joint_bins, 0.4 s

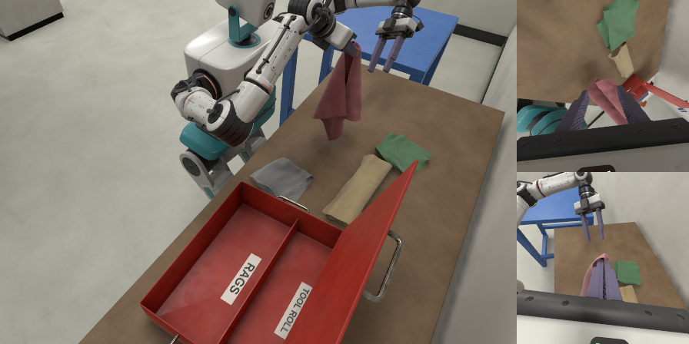R joints 114 26 -60 98 110 -75 13, 392 70 380, 22 72 -65, 95 -30 -1, 2. L joints 111 79 -90 93 141 -89 -102, 421 298 216, 8 -76 -65, 80 -33 49, 61. Torso joints 287. Base. Camera 704 -803 904, -38 53 -76, 81 59 1

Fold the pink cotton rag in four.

138 128 125 126 131 125 136 0 118 111 104 102 150 120 143 127 127 128 128 128
